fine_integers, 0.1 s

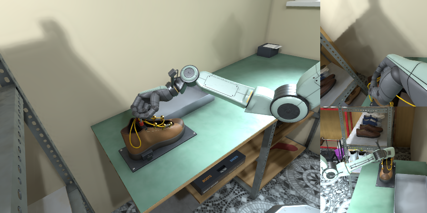R 771 191 191, 5 86 -51, 99 -9 -5, 0, tips 22 47 129, 25 62 130, 8 53 80, -14 50 71. Base. Camera 352 628 622, 48 -68 -55, -85 -50 -13
77146,19092,19129,-16775,-14941,-9089,0,2236,4657,12865,2523,6210,13034,837,5345,7964,-1352,5011,7068,0,0,0

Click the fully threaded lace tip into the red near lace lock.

77097,19082,19368,-16757,-14934,-9118,0,2466,6405,11893,2860,4657,12058,836,5311,7895,-1354,5011,7087,-3,0,-1
